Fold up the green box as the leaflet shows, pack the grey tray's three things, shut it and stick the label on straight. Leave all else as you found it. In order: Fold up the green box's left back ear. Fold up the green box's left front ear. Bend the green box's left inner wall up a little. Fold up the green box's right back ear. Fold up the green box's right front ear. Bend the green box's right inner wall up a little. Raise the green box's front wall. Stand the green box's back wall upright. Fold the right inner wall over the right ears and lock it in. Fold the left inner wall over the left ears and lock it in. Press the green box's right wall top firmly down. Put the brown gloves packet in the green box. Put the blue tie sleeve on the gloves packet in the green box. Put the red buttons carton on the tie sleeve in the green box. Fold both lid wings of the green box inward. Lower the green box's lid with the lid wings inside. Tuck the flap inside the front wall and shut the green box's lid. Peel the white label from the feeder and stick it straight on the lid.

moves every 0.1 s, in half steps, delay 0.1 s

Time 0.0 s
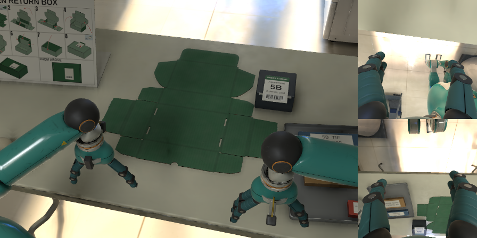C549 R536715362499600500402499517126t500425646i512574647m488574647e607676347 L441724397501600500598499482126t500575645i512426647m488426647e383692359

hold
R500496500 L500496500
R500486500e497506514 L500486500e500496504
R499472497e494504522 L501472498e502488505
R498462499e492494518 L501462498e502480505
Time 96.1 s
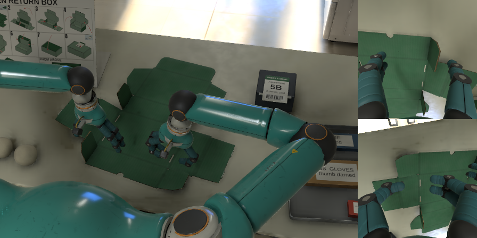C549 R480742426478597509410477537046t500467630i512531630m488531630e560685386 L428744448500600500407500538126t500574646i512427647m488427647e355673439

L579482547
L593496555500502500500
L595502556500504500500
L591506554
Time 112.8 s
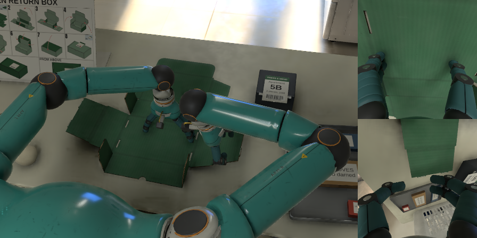C549 R518736429533592520519473594045t500469630i512531630m488531631e564681381 L478763466501600501403501525126t500576645i512426646m488426646e408689441

R451500486477418508500 L489480496t500487500i500513500m500513500
R451500486476416510500 L481480496
R452502484475416509500 L473490499t500492501i500506501m500508502
R451502486475416507500 L472498500t500504499i500500499m500501500
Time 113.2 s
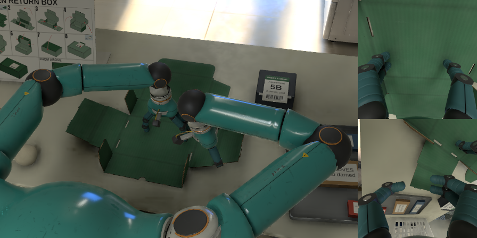C549 R508737426517597519463489592045t500468630i512531630m488531631e564679380 L475759465501600500404501527108t500563647i512438647m488438647e404687442

R448506487475414507500 L470500499t500502499i500500499
R445512487475414509500t500504500i500496500m500496500 L469500498t500501498m500500499
R453520490478428506500t500504499i500498500m500498500e476512530 L469500498t500493501i500505501m500505501
R464530494485448506500t500509497i500494498m500493498 L470500499t500480502i500516502m500516502
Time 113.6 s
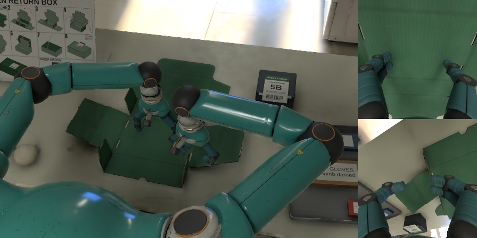C549 R496738423503600507414499552044t500469630i512531630m488531631e561681385 L468759464501600500404501527107t500563646i512439646m488439647e397687444

R476544498492470502500t500501499i500499500m500498499 L470502499t500500499i500499500m500499500
R484556500497488501500t500505498i500495499m500494498 L473504499t500505498
R490556501t500499501i500498501m500498501 L482514499m500491498e486498501
R497552501500500500500t500502501i500496501m500496501 L488522500i500496499
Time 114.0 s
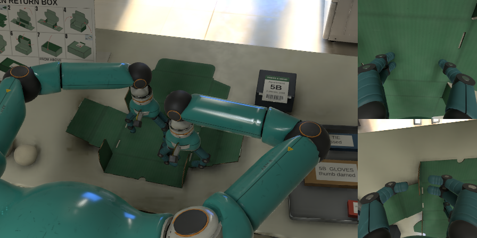C549 R490747422501600500404501528035t500474628i512527630m488526630e557687389 L462759464501600500404501527097t500557646i512443647m488443648e391686445

R500548500t500502501i500496501m500496501 L496528500
R500540500t500503501i500496501m500496501 L498530499t500501500
R500524500t500503500i500495500m500495500 L500526500
Rt500503500i500496500 Lt500499501
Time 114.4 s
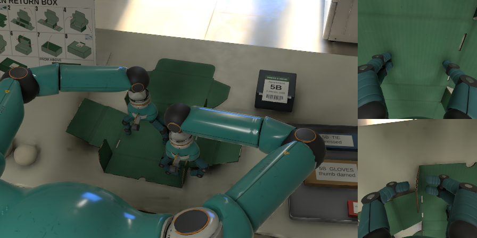C549 R489757422501600500404501528028t500477629i512522631m488521630e556693389 L461762464501600500404501527106t500563645i512440646m488440646e390687445

R501502503t500503500
R501502503t500503498i500496498m500496498
Rt500501500i500497500m500497500
Rt500503500i500495500m500496500 Lt500497502
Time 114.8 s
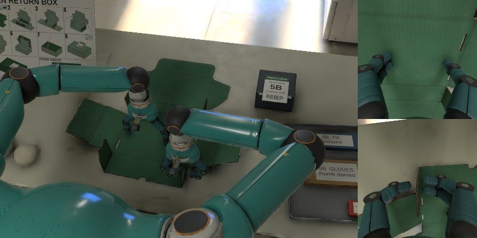C549 R489758422501600500404501528020t500480629i512518630m488518630e556693389 L461762464501600500404501527106t500564645i512440646m488440646e390687445

Rt500503501m500496501 Li500498501
Rt500504501i500495501m500496501 Lm500498501
Rt500504500i500495500m500495500 Lt500496501
Rt500504500i500495500m500495500 Lt500496501i500498500m500498500
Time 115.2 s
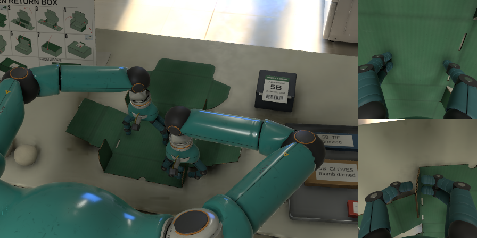C549 R489758422501600500404501528012t500484629i512513631m488513631e556693389 L461762464501600500404501527106t500563645i512440647m488440647e391687445

Rt500504500i500495500m500495500
Rt500504500i500495500m500495500 Li500498500
Rt500504500i500495500m500495500
Rt500502500 Lt500496501i500497500
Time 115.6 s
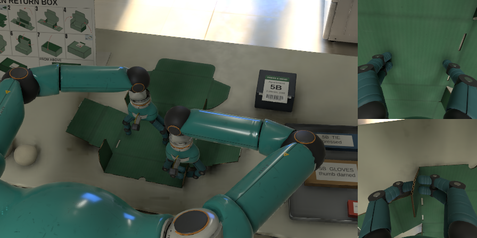C549 R489758422501600500404501528003t500488630i512508631m488508631e556693389 L461762464501600500404501527107t500563645i512440647m488438647e390687445

Rt500502498i500498498m500498498 Lt500495501
Rt500505495i500496496m500496496 Lm500500499
Rt500508494i500494495m500494495 Lm500501500
Ri500494496
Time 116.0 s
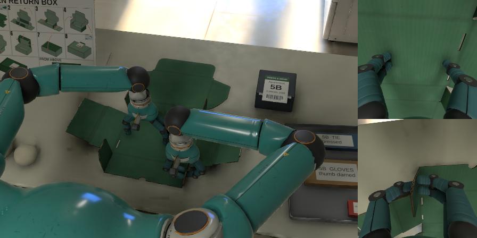C549 R489758422501600500404501528000t500489629i512506630m488507630e556693389 L461762464501600500404501527107t500563645i512439647m488438646e391687445

Ri500493497m500493497
hold
Lt500495502
R503500504m500493496
R504490514
R507478525
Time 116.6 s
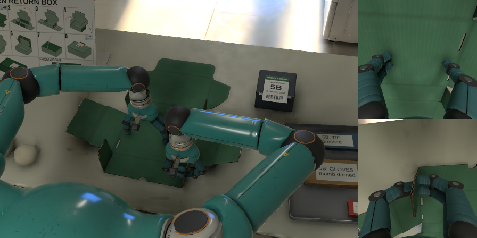C549 R489758422500600500404500528000t500489629i512506631m488506631e556693389 L461762464501600500404500527106t500563646i512439647m488439646e391687445

R507476532
R507480536 Lt500494501
R508482539t500509495m500493496
R510484540 Lm500502501
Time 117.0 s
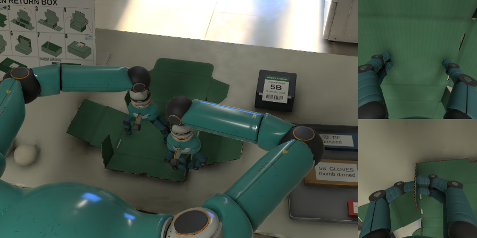C549 R490754427500600499404501528000t500489629i512505630m488506631e555691391 L461762465500600500403500525107t500562646i512437647m488438646e391687445

R509488542 Li500502500
R508494543 Lt500496501i500503500
R509502544m500491494 Li500504500m500503501
R509508542e490496510 Lm500504501
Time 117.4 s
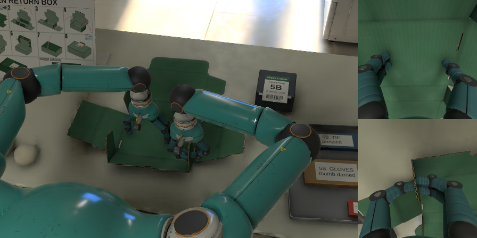C549 R492752435501600499404501528000t500490630i512504630m488507632e554690392 L461762465500600501403500526107t500562646i512437646m488438646e391687445

R509516542 Li500503500
R509524542
R509532537i500496499m500490493 Li500503501m500504501
R507536529
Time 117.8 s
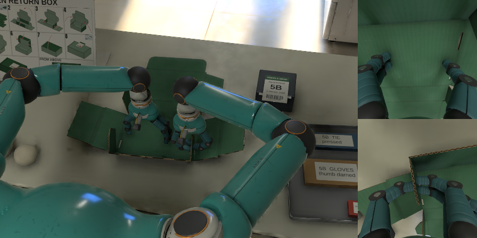C549 R494753443501600500404501527000t500489629i512504629m488507632e551690395 L461762465500600501403500526107t500562645i512439646m488438646e391687445

R505530516 Lm500505501
hold
R497516501
hold
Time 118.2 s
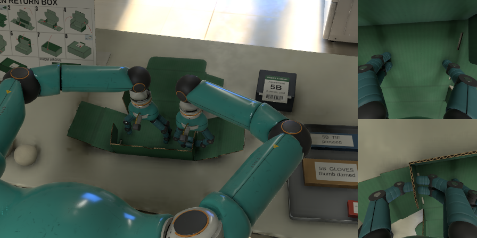C549 R496756447500600500404500527000t500490628i512505630m488506631e550692395 L461762465501600501404500526107t500562645i512439646m488438646e391687445

Lm500505501
R497516501497500501500 Lt500494501
R500518504486500501500 Li500503501
R500522509473502503500t500508497 Lm500506501
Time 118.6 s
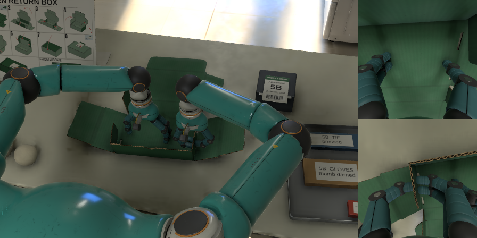C549 R496756447500600500404500527000t500490628i512504630m488506631e550692396 L461762465501600501404500526107t500562645i512439646m488438646e391687445

R500524512468502505500
R500524509469500506500
R498524508469500506500
R499524506473500503500 Li500503502
